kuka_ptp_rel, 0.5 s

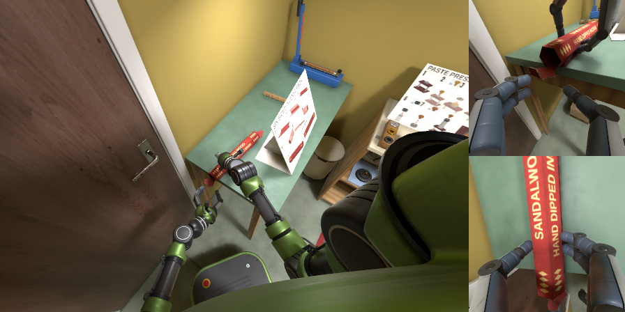R joints -10 -10 106 12 -33 151, 550 -146 860, 44 -5 -90, -81 -46 -38, 42, tips 0 -30 145, 12 29 146, -12 31 147. L joints -29 -17 89 81 -32 -1, 461 -37 822, 90 -35 -27, -41 -89 -21, 51, tips 0 34 145, 12 -33 147, -12 -33 146. Torso joints 668. Base. Head -20 57. Camera 97 -24 1660, 51 -19 -84, -34 -94 0

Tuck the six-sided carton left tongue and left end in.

R: GRIP(27.7)
L: PTP_REL {A1 -3.01, A2 1.75, A3 0.71, A4 -6.78, A5 3.24, A6 8.06}
L: GRIP(50.6)
